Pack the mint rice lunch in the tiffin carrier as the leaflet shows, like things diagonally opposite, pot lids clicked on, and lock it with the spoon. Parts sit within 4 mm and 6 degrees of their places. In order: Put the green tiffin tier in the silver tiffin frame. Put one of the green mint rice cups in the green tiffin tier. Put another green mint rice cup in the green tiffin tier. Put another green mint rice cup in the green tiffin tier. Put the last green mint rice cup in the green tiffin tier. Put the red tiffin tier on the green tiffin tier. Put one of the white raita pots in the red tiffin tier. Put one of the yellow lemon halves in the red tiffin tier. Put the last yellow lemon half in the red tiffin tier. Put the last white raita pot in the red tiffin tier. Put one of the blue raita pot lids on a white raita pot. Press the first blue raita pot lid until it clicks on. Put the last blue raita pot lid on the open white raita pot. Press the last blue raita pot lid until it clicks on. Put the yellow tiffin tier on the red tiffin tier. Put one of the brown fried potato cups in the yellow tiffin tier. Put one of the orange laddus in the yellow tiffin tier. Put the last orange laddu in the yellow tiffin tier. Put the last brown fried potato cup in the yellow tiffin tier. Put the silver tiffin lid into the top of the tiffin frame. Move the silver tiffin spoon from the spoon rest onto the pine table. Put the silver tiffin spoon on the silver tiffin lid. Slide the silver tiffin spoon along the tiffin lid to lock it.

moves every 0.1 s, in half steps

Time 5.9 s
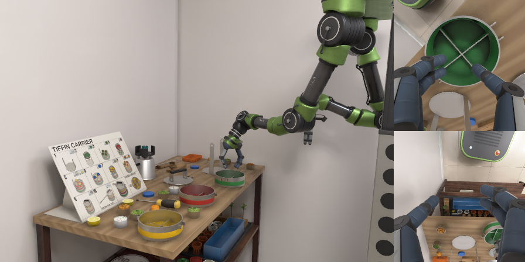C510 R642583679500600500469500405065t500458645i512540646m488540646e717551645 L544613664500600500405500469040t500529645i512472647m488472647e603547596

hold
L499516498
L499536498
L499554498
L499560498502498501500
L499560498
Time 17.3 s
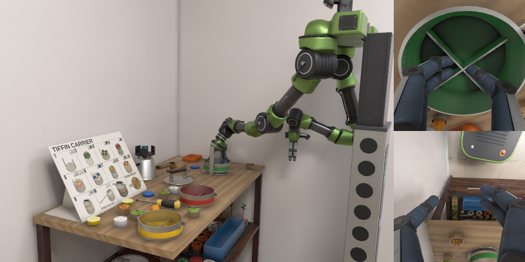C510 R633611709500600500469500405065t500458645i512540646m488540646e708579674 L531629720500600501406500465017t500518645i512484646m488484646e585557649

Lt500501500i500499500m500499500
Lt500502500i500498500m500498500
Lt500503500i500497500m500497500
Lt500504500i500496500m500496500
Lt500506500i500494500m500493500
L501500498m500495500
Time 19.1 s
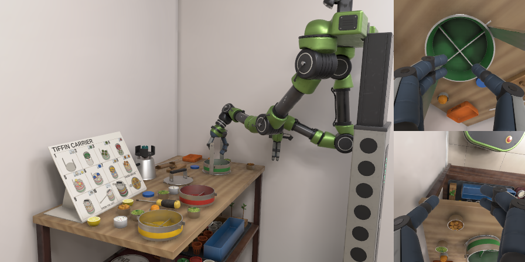C510 R609614722495600500479499402065t500458645i512540646m488540646e686585677 L530606719499600501406500465043t500531645i512471646m488471647e585559647

R382508561503484510500 L456376459501496504500m500488500
R382508561503484510500 L443388442502494506500i500494500
R383506562502484508500 L431412423504492507500
R383506562502484508500 L424436406504492507500
R386504564502484508500 L420464393505492509500
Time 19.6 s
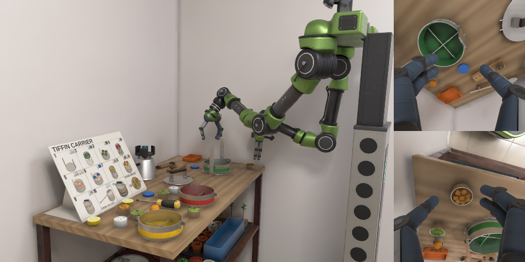C510 R585616736490599501490500400065t500458645i512540646m488540646e666585685 L518584708495600504408497461065t500542645i512459646m488459647e580559644

R386504566500484508500 L421488384503492510500
R389502569500484508500 L428508380503492510500
R390502571500484508500 L434522378503490510500
R397502573503484510500 L440534378503490510500
R402500571501486510500 L444544377503492510500
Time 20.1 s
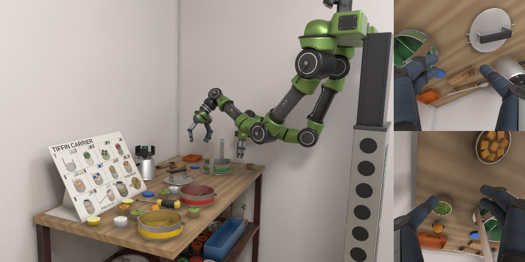C510 R562617750485599499502499400065t500458645i512540646m488540646e647580695 L502586684489599506411493456065t500542645i512459646m488459647e577567630

R420500562500488508500 L450552377503492510500
R441498547500492506500 L455556378503492510500
R466498527 L459560379503492510500
L461562378503492510500
R497498503 L465564377503492510500
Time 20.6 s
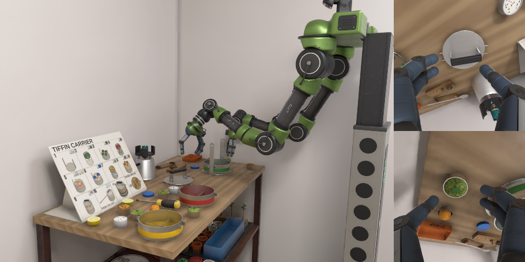C510 R550617760481598498508500400065t500458645i512540646m488540646e637575702 L492597660482598507414488451065t500542645i512459646m488459647e581575615

L467564378503492510500
L470566381502492508500
L475564389500492508500
L480552406500494506500
L486540427500496506500
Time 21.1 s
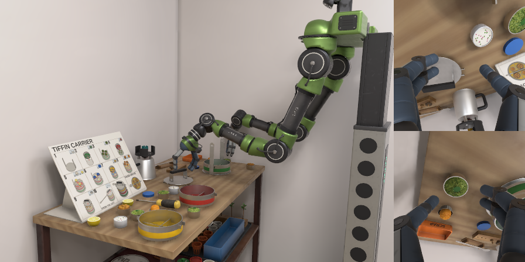C510 R550617760481598498507500400065t500458645i512540646m488540646e637575702 L485610636477597508417485446065t500542645i512459646m488459647e587580603

L493522456
L498510480501498502500
hold
L502498499
hold
hold
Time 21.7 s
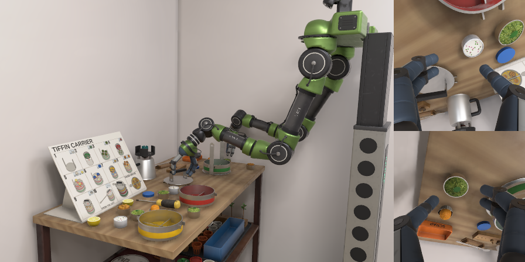C510 R550617760481598498507500400065t500458645i512540646m488540646e637575702 L484613631475597508418484445065t500542645i512459646m488459647e589581601

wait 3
R502498501
hold
hold
R502514506
R501530510
R500542513
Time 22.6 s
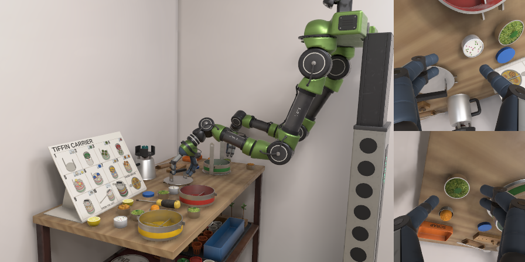C510 R550619760481598498507500400065t500458645i512540646m488540646e637575702 L484613631475597508418484445065t500542645i512459646m488459647e589581601

R500544508
R499542504
R502538499
R502526499
hold
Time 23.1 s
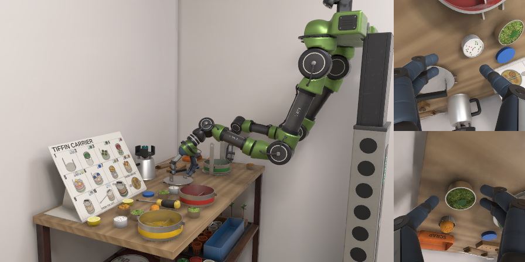C510 R550628762481598498507500400065t500458645i512540646m488540646e637575702 L484613631475597508418484445065t500542645i512459646m488459647e589581601

hold
Rt500504500i500496500m500496500
Rt500512500i500488500m500488500
Rt500512500i500488500m500488500
Rt500512500i500488500m500488500
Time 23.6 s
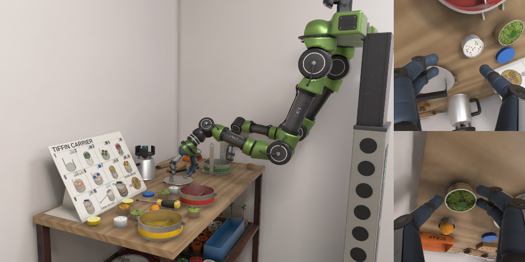C510 R550628762481598498507500400048t500467645i512532647m488532647e637575702 L484613631475597508418484445065t500542645i512459646m488459647e589581601

Rt500501500i500499500m500499500
Rt500503499i500499499m500497499
Rt500506498i500498499m500494498
Rt500508498m500493498
Rt500508498i500495499m500491498
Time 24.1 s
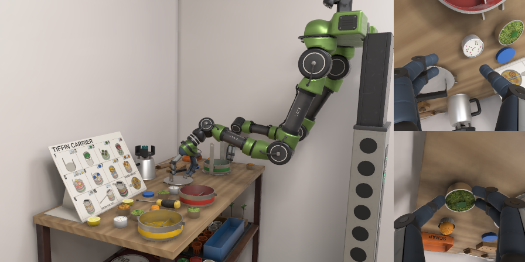C510 R550628762481598498507500400043t500470645i512528646m488532646e637575702 L484613631475597508418484445065t500542645i512459646m488459647e589581601

hold
Rt500508499m500490499
hold
hold
R501480498
R504462493500498500500
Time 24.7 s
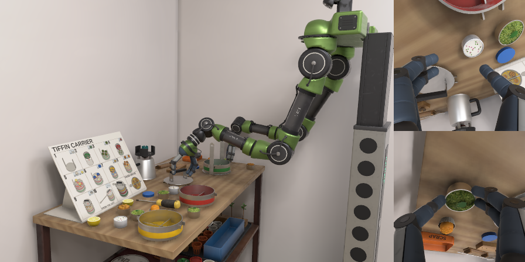C510 R550627762481598498507500400042t500470645i512527646m488532647e637575702 L484613631475597508418484445065t500542645i512459646m488459647e589581601

R510446472501496502500
R517440447500492500500
R524438413500488500500
R528440391500484500500
R529444376500482500500
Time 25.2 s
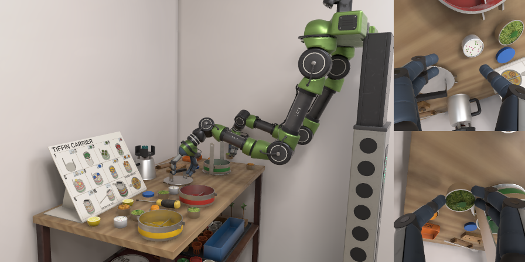C510 R553615748481598498515500401042t500470645i512527646m488532647e642578697 L484613631475597508418484445065t500542645i512459646m488459647e589581601

R526450371500480500500
R516452368499478498500
R502458368499476498500
R476464378499474498500
R447472393500474500500
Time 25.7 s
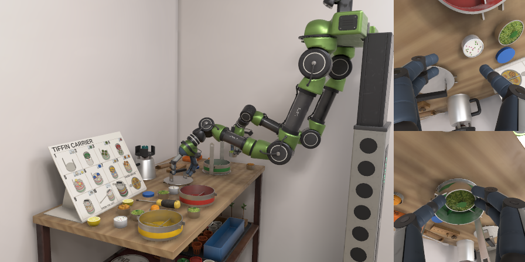C510 R553607722482598495530501405042t500470645i512527646m488532647e648581688 L484613631475597508418484445065t500542645i512459646m488459647e589581601

R412482424498476501500
R386492455498478501500
R373502486498480501500
R374506505498482501500
R395506513499486502500
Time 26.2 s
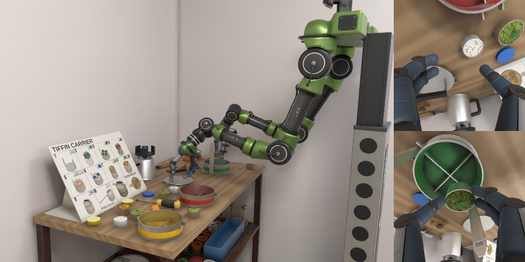C510 R530606715484598492544500410042t500470645i512527646m488532647e631574689 L483613631475597508418484445065t500542645i512459646m488459647e588581601

R421504514
R453502512
R479500506501498502500
hold
hold
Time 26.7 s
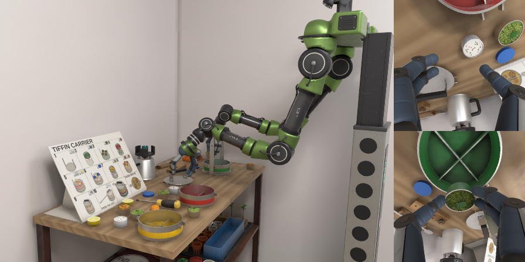C510 R521607716483598491547500412042t500470645i512527646m488532647e623569691 L484613631475597508418484445065t500542645i512459646m488459647e589581601

R502498501 L502498501
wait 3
R502498501
hold
hold
R502512501
R501528502498502501500
R502542501
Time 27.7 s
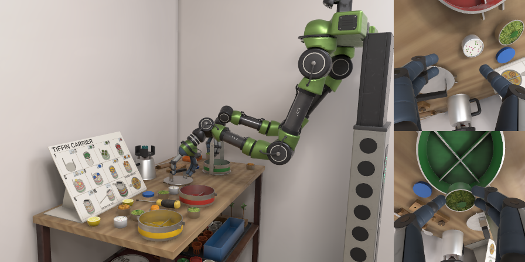C510 R521610717483598491546500411042t500470645i512527646m488532647e623569691 L484613631475597508418484445065t500542645i512459646m488459647e589581601

R502546501
R502546501
R502546499
R502544499
R502544499
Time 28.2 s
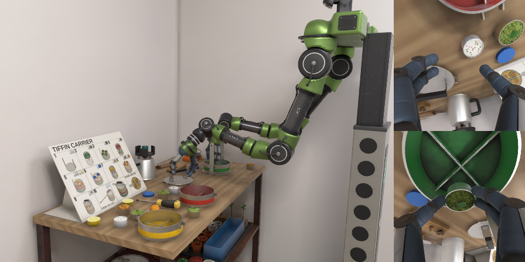C510 R521620717483598491546499411042t500470645i512527646m488532647e624570691 L484613631475597508418484445065t500542645i512459646m488459647e589581601

R502538499
R502530499t500506499i500498500m500492498
R504518499t500502500i500499500m500497500
R504508499t500499500i500501500m500501500
Rt500498500i500502500m500502500
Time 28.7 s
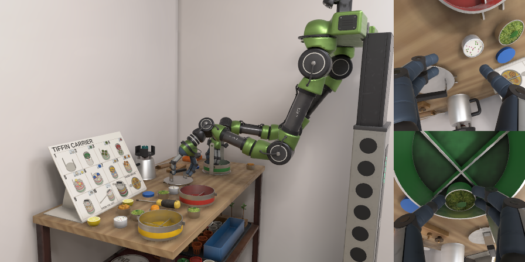C510 R521625717483598491546500411044t500469645i512528646m488533647e624570690 L484613631475597508418484445065t500542645i512459646m488459647e589581601

R502500501t500497500i500504500m500503500
Ri500503500
Rt500498500i500504500m500501500
hold
Rt500499500m500499499
hold
Rt500499500i500501501
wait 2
R502474499 L490502482501496498500
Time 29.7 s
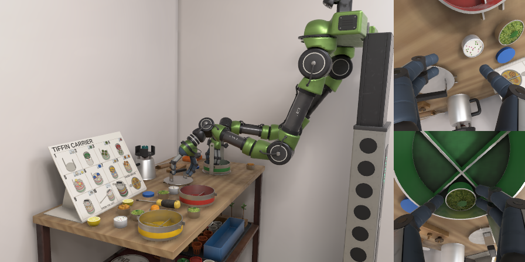C510 R521625717483598491546500411051t500465645i512534647m488534646e624570691 L484613631475597508418484445065t500542645i512459646m488459647e589581601

R504452499 L473504460504494493500
R506438498 L453510433507490488500
R514442498502498499500 L440512414508486485500
R537454499504494499500 L433514403510484484500
R566466499508490500500t500496500i500504500m500504500 L435512403511484486500
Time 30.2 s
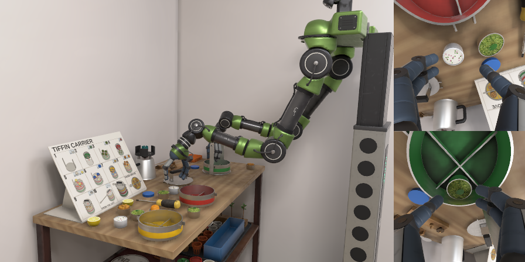C510 R523615717483598491547500412051t500465645i512534647m488534646e625571690 L474616619483598511421493439065t500542645i512459646m488459647e580578599

R601478497511486501500t500493500i500507500m500507500 L445506416509486489500
R624486494513482502500t500493500 L461502434506490492500
R638494492515480502500 L480498460503494497500
R641498491516478504500 L492498481
R643502490516478506500
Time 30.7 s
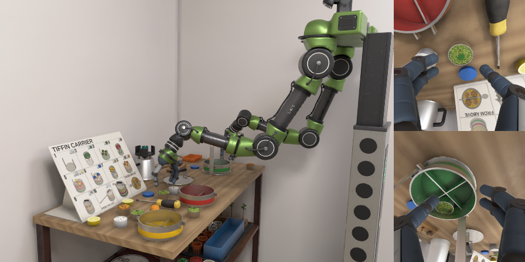C510 R546612715482598498557509418065t500458645i512540647m488540646e648581686 L466617606488598514426500433065t500542645i512459646m488459647e571574596

R641504489516478506500i500501500
R638506488517480507500
R630506488515480508500
R610504490512484507500
R585502491510488505500
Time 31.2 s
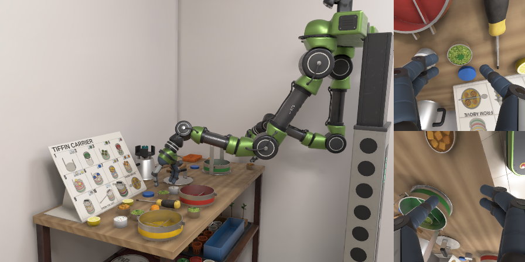C510 R573613713477597507567521429065t500458645i512541647m488540646e680585680 L466617606487598514426500433065t500542645i512459646m488459647e571574596

R551500495505492503500
hold
hold
hold
hold
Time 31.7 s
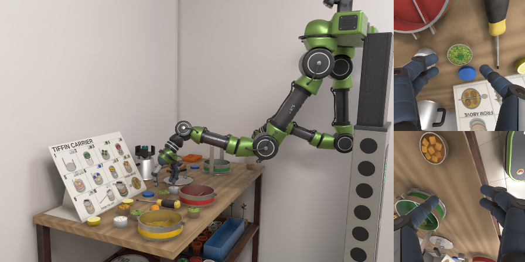C510 R579614712475597508570523432066t500458645i512541647m488540646e687584679 L466617606487598514426500433065t500542645i512459646m488459647e571574596

hold
L501514498
L501532498
L501544498
L501546498
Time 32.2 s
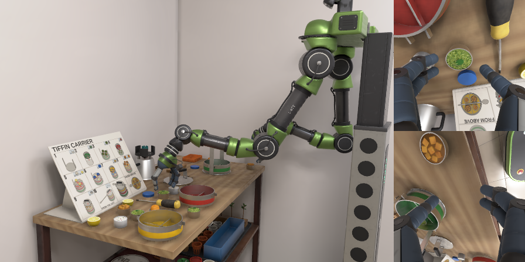C510 R579613712475597508570523432066t500458645i512541647m488540646e687584679 L466622606487598514426500433065t500542645i512459646m488459647e571574596

L501542498
L502538499
L504526501
hold
hold
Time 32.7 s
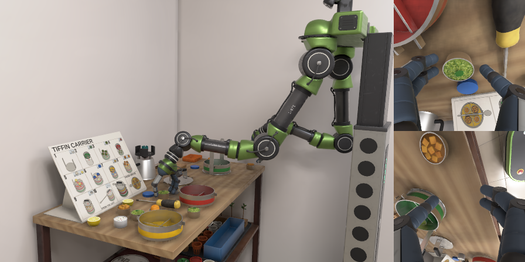C510 R579613712475597508570523432066t500458645i512541647m488540646e687584679 L466628606487598514426500433065t500542645i512459646m488459647e571575596

Lt500496500i500504500m500504500
L502498499t500488500i500512500m500512500
Lt500488500i500512500m500512500
Lt500488500i500512500m500512500
Lt500499500i500501500m500501500
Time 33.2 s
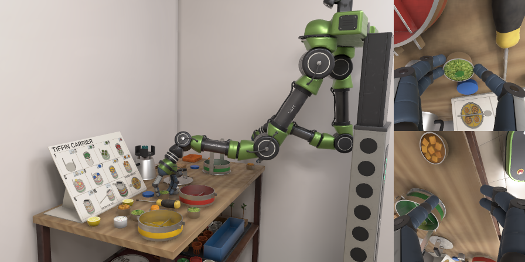C510 R579613712475597508570523432066t500458645i512541647m488540646e687584679 L466628606487598514426500433044t500531646i512472646m488468647e571575596

Lt500497499i500500499m500503499
Lt500494498i500501499m500506498
Lt500492498i500504499m500507498
Lt500492498i500505499m500509498
Lm500510499
hold
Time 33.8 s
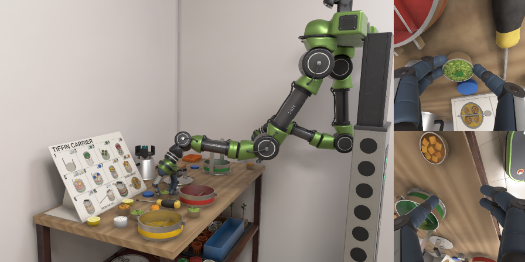C510 R579613712475597508570523432066t500458645i512541647m488540646e687584679 L466629606487598514426500433042t500530645i512473646m488468647e571575596

hold
L502476501m500510498
L502456508
L504436534
L505430565500504500500
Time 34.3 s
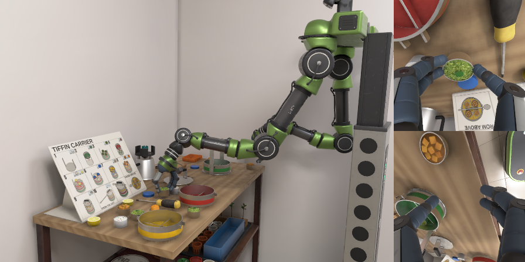C510 R579613712475597508570523432066t500458645i512541647m488540646e687584679 L466624607487598514426500433042t500530645i512473646m488468647e571574596

L509432600500506500500
L512440622500508500500
L518450635500508500500
L521458638500510500500
L524464641502510499500
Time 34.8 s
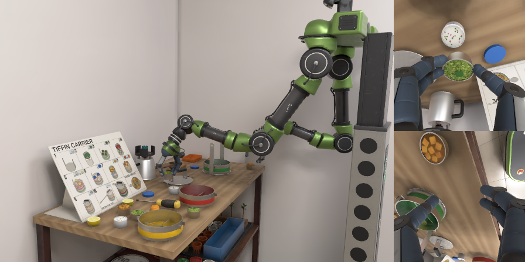C510 R579614712476597508570523432066t500458645i512541647m488540646e687584679 L468612630488598514422500437042t500530645i512473646m488468647e569572605

L526468641502512499500
L530472641501512498500
L534474640499512498500
L538478639500514500500
L542482638500514500500
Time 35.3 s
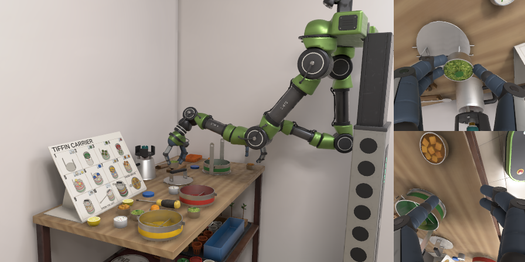C510 R579614712475597508570523432066t500458645i512541647m488540646e687584679 L474607659490598515417500444042t500530645i512473646m488468647e568568617

L548484638502514499500
L552486637502514499500
L557488633500516500500
L562490630500516500500
L570494627500518500500
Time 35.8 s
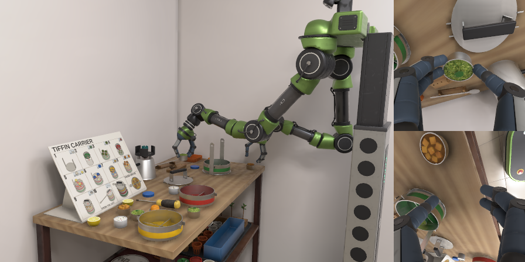C510 R579614712475597508570523432066t500458645i512541647m488540646e687584679 L485604687491598516412500453042t500530645i512473646m488468647e569563629

L577496623502518499500
L584498619502518499500
L590500613502518499500
L599504606500518500500
L605506600500520500500
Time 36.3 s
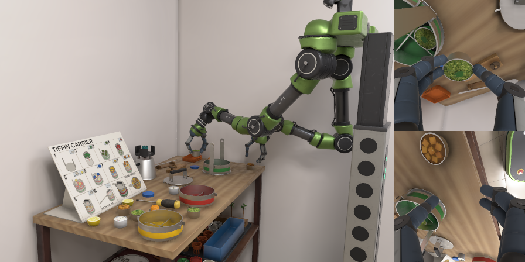C510 R579614712475597508570523432066t500458645i512541647m488540646e687584679 L502605711494598517407500464042t500530645i512473646m488468647e575559640

L611508590501520502500
L609508578502520501500
L597508558502516499500
L577506541502512499500
L549504523500508500500
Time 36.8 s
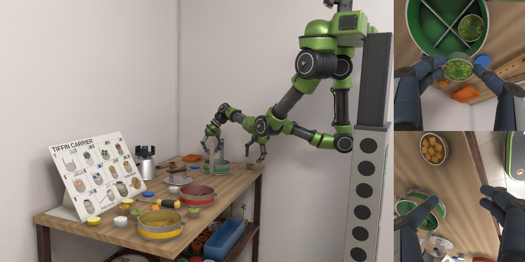C510 R579614712475597508570523432066t500458645i512541647m488540646e687584679 L523607727495598518403500476042t500530645i512473646m488468647e584560645

hold
hold
hold
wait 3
L499496496
hold
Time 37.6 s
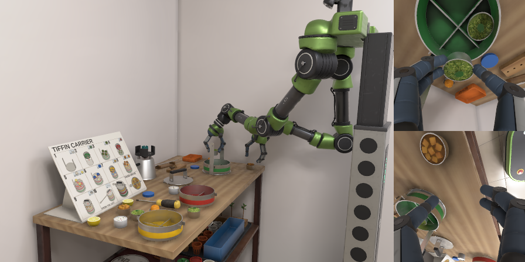C510 R579614712475597508570523432066t500458645i512541647m488540646e687584679 L526607728496598518402500478042t500530645i512473646m488468647e585560645

hold
hold
L503512495502500499500
L505528494
L505542494
L503548497
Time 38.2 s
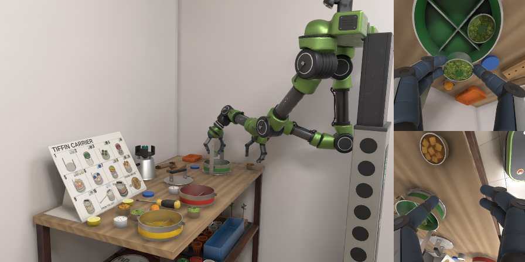C510 R579614712475597508570523432066t500458645i512541647m488540646e687584679 L526610728496598519402500478042t500530645i512473646m488468647e586561644

L503548497
L503548497
L503546497
L501544498
L501538498
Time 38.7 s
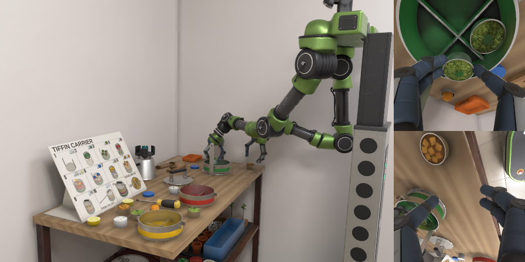C510 R579614712475597508570523432066t500458645i512541647m488540646e687584679 L526621727496598519402500478042t500530645i512473646m488468647e586562644

L501530498t500495500i500503500m500508499
L501520498t500498500i500501500m500503500
Lt500501500i500499500m500499500
Lt500502500i500497500m500498500
Lt500503500i500496500m500497500
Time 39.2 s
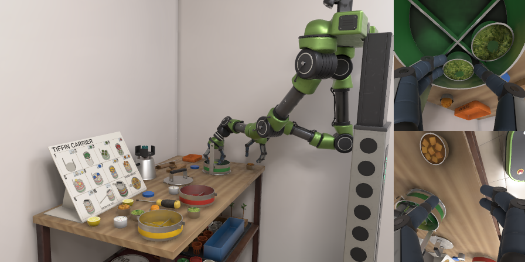C510 R579614712475597508570523432066t500458645i512541647m488540646e687584679 L526625727496598519402500478045t500532645i512472646m488467647e586561644

Lm500497500
Li500497500m500499500
Lt500502500i500497500
hold
Li500498500
Li500498501
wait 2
L501474498
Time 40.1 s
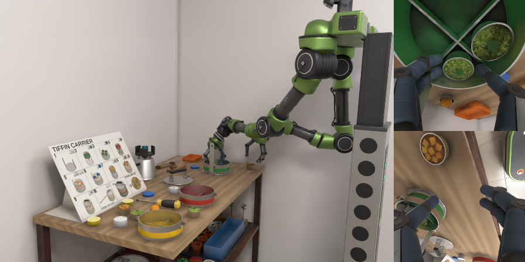C510 R579614712475597508570523432066t500458645i512541647m488540646e687584679 L526625727496598519402500478053t500535645i512465647m488465647e586561644

L499448498
L498418492500502500500
L495402483
L489390464498502501500
L483382444496504501500t500504500i500497500m500497499
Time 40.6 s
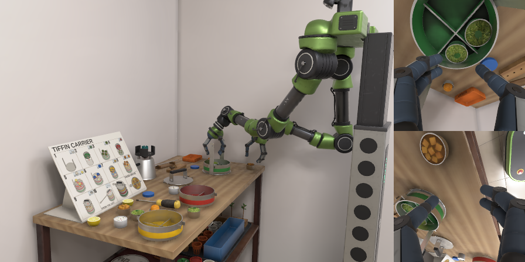C510 R579614712475597508570523432066t500458645i512541647m488540646e687584679 L525608724496598519402500479053t500535645i512465647m488465647e586563643

L481384424
L479388410494506502500i500497500
L480396399494504502500
R501498496 L482402393494504502500
R498494480501502496500 L484410386495504504500
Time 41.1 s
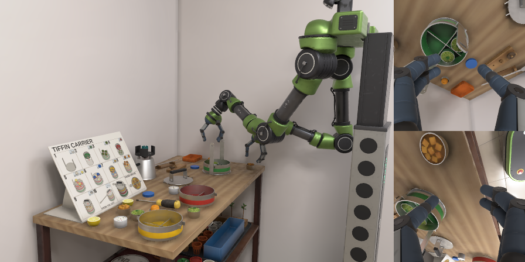C510 R579614712475597508570523432066t500458645i512541647m488540646e687584679 L521586706495599516402498482059t500539645i512463647m488462646e584567635

R496490459502504491500 L489418380493504504500
R491482434504508486500 L492426375493504506500
R487478416505510482500 L494432370493502506500
R486476406504512478500 L495440366493502506500
R486476406502512479500 L498448363494502508500
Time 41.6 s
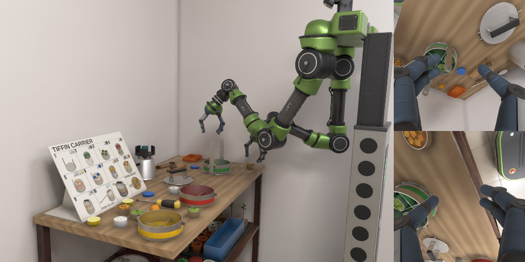C510 R577610698487598511568517428066t500458645i512541647m488540646e680585681 L518571680491599513401493485059t500539645i512463647m488462646e584572626

R488480420501510481500 L501458360494500508500
R490484438500508485500 L503464359494500508500
R495490464 L507470356495500510500
R499494482 L509476355495500510500
L511484357495500512500
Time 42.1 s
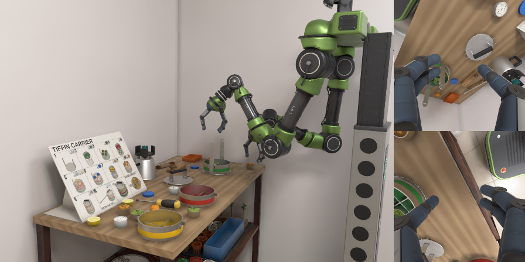C510 R575608688495599512566512425066t500458645i512541647m488540646e669585680 L518565651484598510402486485059t500539645i512463647m488462646e587578613

L509488357495500512500
L508492360497500511500
L507494364497500511500
L506496388497500509500
L505496413498500507500
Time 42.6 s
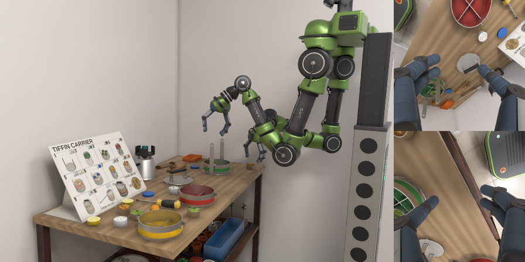C510 R575608688495599512566512425066t500458645i512541647m488540646e669585680 L519564624477597508403478486059t500539645i512463647m488462646e594582600

L503496449497500505500
hold
hold
hold
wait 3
L504500501
